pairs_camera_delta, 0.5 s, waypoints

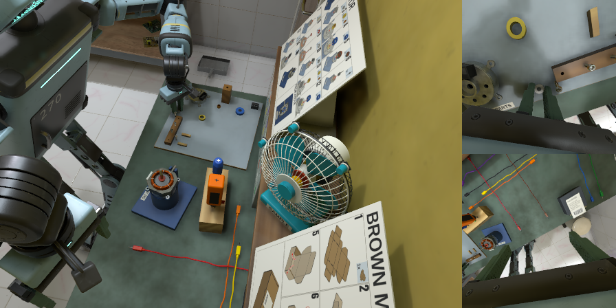R -238 169 495, -9 59 80, -45 69 -56, 110. L -208 -172 1246, -9 59 80, -73 51 -45, 17. Base. Camera 943, 9 -59 -81

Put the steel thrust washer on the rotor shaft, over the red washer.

R: position x=+0 y=+0 z=+0 | L: position x=+5 y=-14 z=-53 rotation rx=-0.1 ry=+0.0 rz=+0.0 grip=-7 | base forward=+0 left=-1 turn_left=+0.0
